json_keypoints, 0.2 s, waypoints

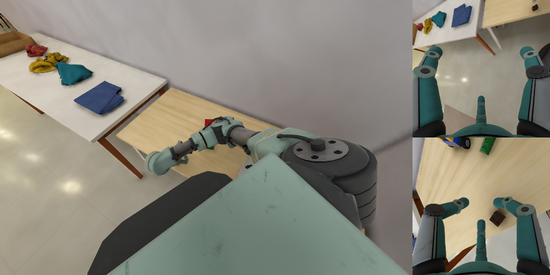R 464 -141 88, 39 -50 -77, -48 60 -63, 52, tips 0 -34 147, 29 17 147, -29 17 146. L 346 465 495, 66 -35 -66, -56 -82 -12, 142, tips 0 82 147, 71 -41 147, -71 -41 147. Base. Head -35 55. Camera 84 -39 756, 47 -33 -82, -57 -82 0
{"right": {"points": [416.3, -81.0, 180.5, 481.1, -162.3, 110.6, 446.3, -118.9, 64.9], "thumb": [0.0, -34.2, 146.7], "index": [29.1, 17.2, 146.6], "middle": [-29.4, 17.0, 146.5]}, "left": {"points": [266.7, 507.5, 574.8, 301.0, 398.6, 485.8, 391.3, 531.8, 505.1], "thumb": [0.0, 82.0, 146.6], "index": [71.1, -41.1, 146.5], "middle": [-71.1, -41.1, 146.5]}, "base": [0.0, 0.0, 0.000], "head": [-0.609, 0.956]}

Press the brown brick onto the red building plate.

{"right": {"points": [400.8, -64.3, 155.1, 477.3, -139.3, 89.9, 438.8, -101.9, 41.7], "thumb": [0.0, -33.6, 146.6], "index": [29.2, 17.2, 146.5], "middle": [-29.3, 17.4, 146.4]}, "left": {"points": [266.9, 507.4, 574.7, 301.1, 398.5, 485.6, 391.4, 531.7, 505.0]}}
